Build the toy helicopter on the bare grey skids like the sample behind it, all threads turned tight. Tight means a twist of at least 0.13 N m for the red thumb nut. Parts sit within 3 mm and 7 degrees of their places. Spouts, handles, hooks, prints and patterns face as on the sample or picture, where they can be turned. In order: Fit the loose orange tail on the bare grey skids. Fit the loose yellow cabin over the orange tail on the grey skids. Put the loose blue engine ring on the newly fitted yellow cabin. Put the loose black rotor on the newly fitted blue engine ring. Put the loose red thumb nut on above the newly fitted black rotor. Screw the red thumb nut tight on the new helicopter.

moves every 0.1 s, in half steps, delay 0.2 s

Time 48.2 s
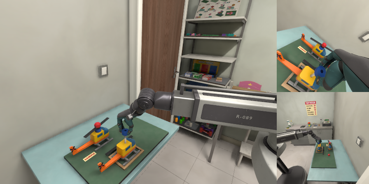C522 R484608397501600500423501563028t515523622i524566623m506567623r492529564l483531557e531558376

hold
hold
hold
Rt501521493m500488495r500500498
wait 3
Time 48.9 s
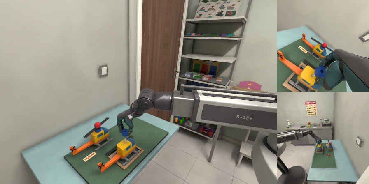C522 R484608397501600500422501563028t515523622i524566623m506567623r492529564l483531557e531558376

hold
R499500504
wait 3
R498502501502500499500
R497504499504500499500
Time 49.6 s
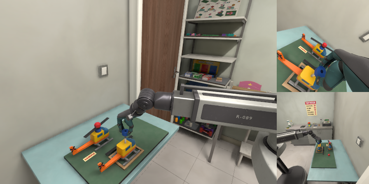C522 R484608397501600500422501563028t515523622i524565623m506567623r492529564l483531556e531558376

R496506499504500499500
R498508501504500499500
R499508503
R501506502
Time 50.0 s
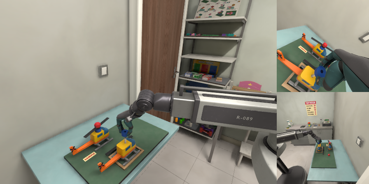C522 R483609396502600503422500563028t515523622i524565623m506567623r492529564l483531556e530559375

R499506504
R499508504
R501510502
R501512502
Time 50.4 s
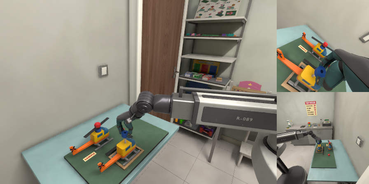C522 R483611397502600503422500563028t515523622i524565623m506567623r492529564l483531556e530560375

R499510503
R499510503
R501512502
R501512502
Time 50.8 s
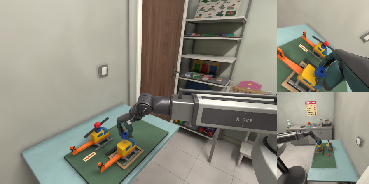C522 R483613397502600503422500563028t515523622i524565623m506567623r492529564l483531556e530562375

R499510503
R499510503
R501510502
R501510502
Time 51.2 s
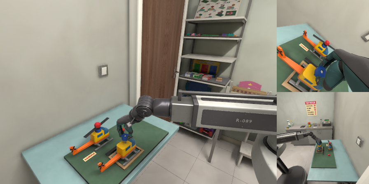C522 R483615396502600503422500563028t515523622i524565623m506567623r492529564l483531556e530564375

R499510503
R499510503
R501512502
R501512502
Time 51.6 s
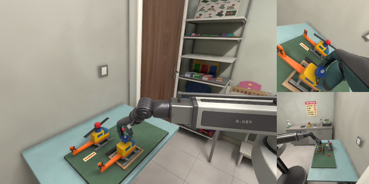C522 R483617396502600503422500563028t515523622i524565623m506567623r492529564l483531556e530566375

R499510503
R499510503
R501510502
R501510502
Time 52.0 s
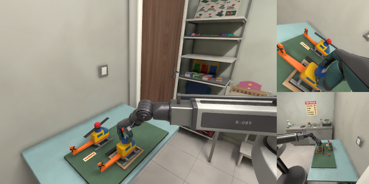C522 R483620396502600503422500563028t515522622i524565623m506567623r492529564l483531556e530568375

R499508503
hold
hold
R501500502
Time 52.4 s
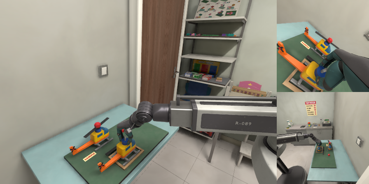C522 R483621396502600503422500563028t515522622i524565623m506567623r492529564l483531556e530569375

hold
Rt500511498i499495499m500494498r500500499
Rt500499500i500499500m500499500r500500501
Ri500501500m500501500r499500500
Rr500500499
Rt500500499i500501500m500501500r500500499
Rt500499500i500501500m500501500
R499496503500502500500t500496500i500506500m500505500r500500501
R499492503t500493500i500511500m500510500r500500505l500500502
